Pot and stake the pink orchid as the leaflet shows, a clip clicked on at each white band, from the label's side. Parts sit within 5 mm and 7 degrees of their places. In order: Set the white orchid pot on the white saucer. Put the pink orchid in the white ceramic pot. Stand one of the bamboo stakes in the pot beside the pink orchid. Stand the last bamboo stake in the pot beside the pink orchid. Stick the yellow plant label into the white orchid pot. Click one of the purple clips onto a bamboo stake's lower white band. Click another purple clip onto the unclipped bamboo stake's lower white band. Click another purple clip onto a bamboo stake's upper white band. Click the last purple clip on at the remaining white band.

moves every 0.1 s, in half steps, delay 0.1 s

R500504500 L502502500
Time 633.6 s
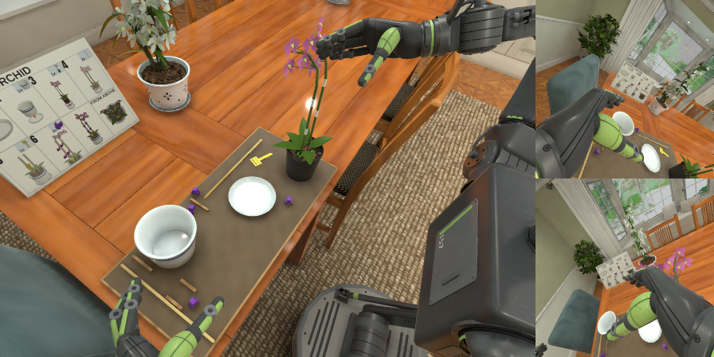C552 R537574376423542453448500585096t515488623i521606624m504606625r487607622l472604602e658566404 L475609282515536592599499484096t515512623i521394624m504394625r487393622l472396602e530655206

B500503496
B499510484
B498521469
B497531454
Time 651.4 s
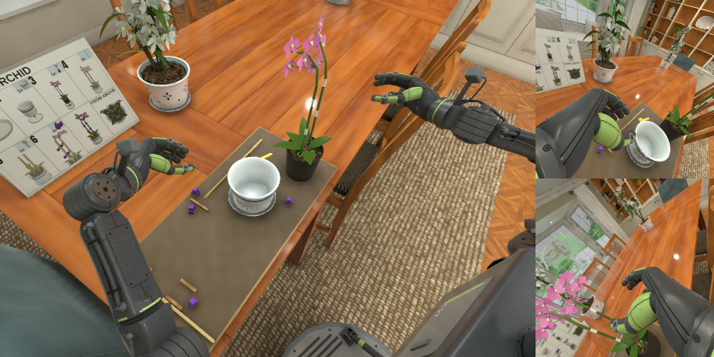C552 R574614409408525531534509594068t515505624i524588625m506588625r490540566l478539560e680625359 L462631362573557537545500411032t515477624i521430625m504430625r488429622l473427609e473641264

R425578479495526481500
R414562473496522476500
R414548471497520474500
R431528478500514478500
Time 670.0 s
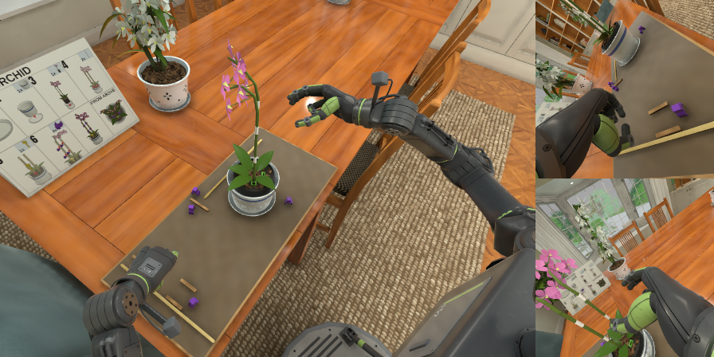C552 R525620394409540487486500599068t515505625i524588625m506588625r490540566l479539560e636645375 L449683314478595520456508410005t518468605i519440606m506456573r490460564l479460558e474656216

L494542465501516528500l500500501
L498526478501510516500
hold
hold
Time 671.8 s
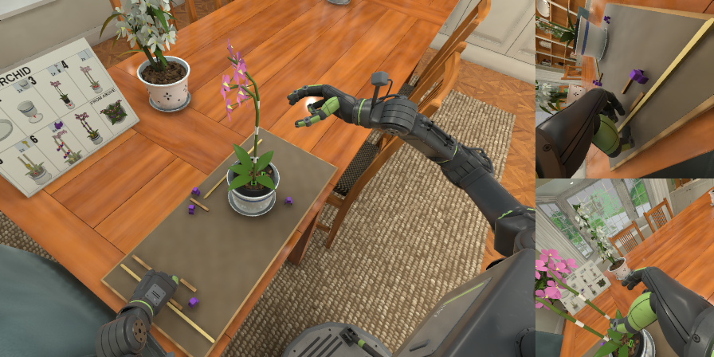C552 R525620394409540487486500599068t515505625i524588625m506588625r490540566l479539560e636645375 L444696308460588524445498416011t517471606i518435608m506456574r490460566l479461560e477657209

L502510500
L500508500
L502500500
L502500498
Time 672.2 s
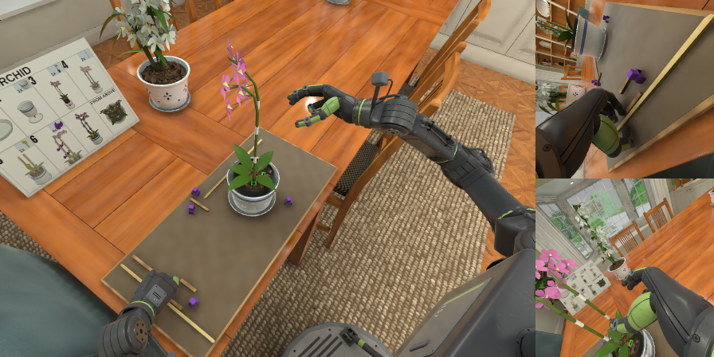C552 R525620394409540487486500599068t515505625i524588625m506588625r490540566l479539560e636645375 L444697308460588525445498416011t517471606i518435607m506456574r490460566l479461560e477658209

Li499500500
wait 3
Lt500495500i500505500
L497500496
hold
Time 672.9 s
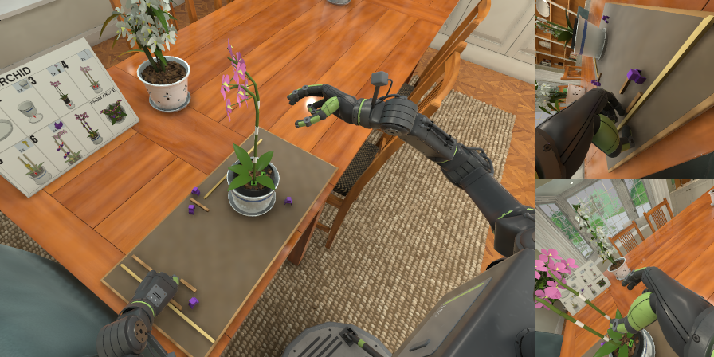C552 R525620394409540487486500599068t515505625i524588625m506588625r490540566l479539560e636645375 L444697308460588524445498416010t517471606i518436608m506456574r490460566l479461560e477658209

L499502496i500505500
Lt500499500i500505500
Lt500499500i500505500
Lt500497500i501505500
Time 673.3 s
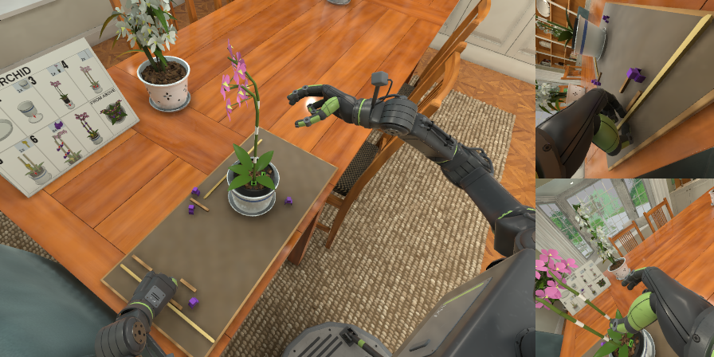C552 R525620394409540487486500599068t515505625i524588625m506588625r490540566l479539560e636645375 L444697307460588524445498416002t517466606i518441608m506456574r490460566l479461560e477658209

Lt500497500i501505500
Lt500497500i501505499
Lt500502500i500501499
Lt500499498i500502498m500500499r500500499l500500499
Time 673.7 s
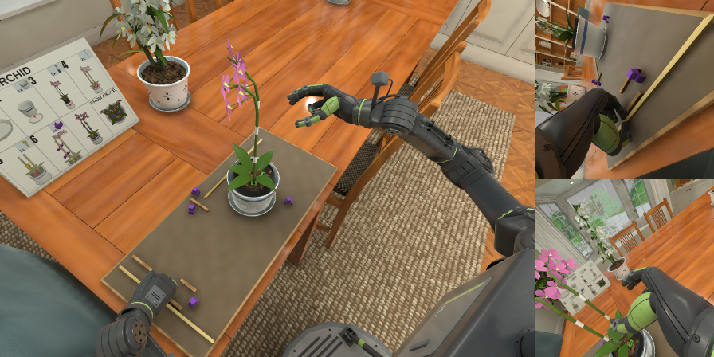C552 R525620394409540487486500599068t515505625i524588625m506588625r490540566l479539560e636645375 L444697307460588524445498416000t517464607i519445609m506456574r490460566l479461560e477658209

Lt501496497i501504497m500500497r500500497l500500497
Lt501497498i501503498l501500497
L502504500t501499500i500502500m500500497r500500497
Lm500500497r500500497l501499498
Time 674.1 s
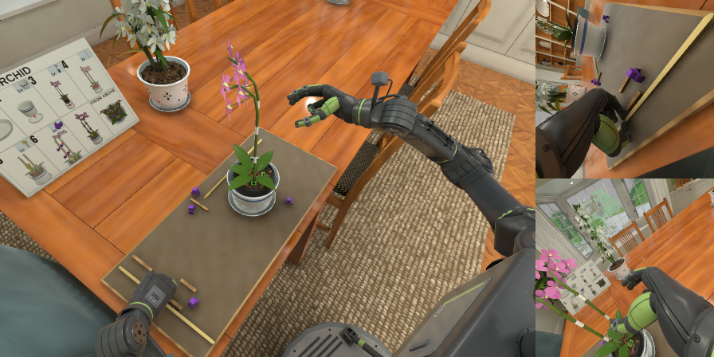C552 R525620394409540487486500599068t515505625i524588625m506588625r490540566l479539560e636645375 L444697307460588524445498416000t517464605i519446607m506456572r490460564l479461557e477658209

Lm500500497
Lt500498499i500502499m500500497r500499498l500499498
Lt500497499m500500497r500499498l500500498
Lt501496498i501503498m500500497r500499497l500500498
Li501504498m500500497l500500498
Lt501495498r499499497l500499498
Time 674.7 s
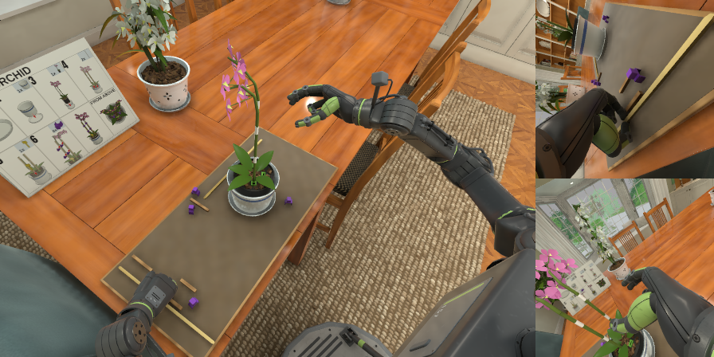C552 R525620394409540487486500599068t515505625i524588625m506588625r490540566l479539560e636645375 L444697307460588524445498416000t517464606i519446607m506456566r490459560l479460554e477658209

Li501505498m500499498
Lm500499498l500499499
Lr500499499l500499499
hold
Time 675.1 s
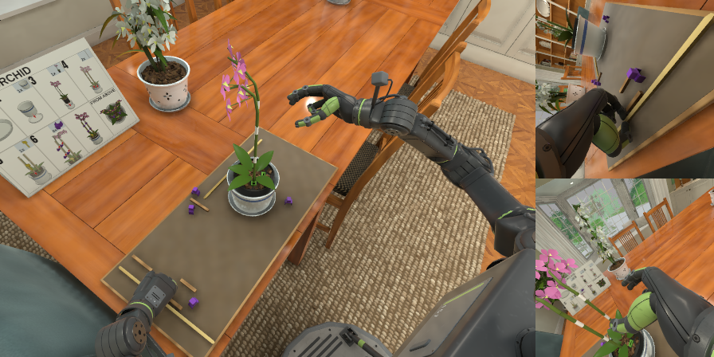C552 R525620394409540487486500599068t515505625i524588625m506588625r490540566l479539560e636645375 L444697307460588524445498416000t518464606i519446608m506455564r490458557l478459552e477658209

hold
Li500504498r500499499l501501501
hold
hold
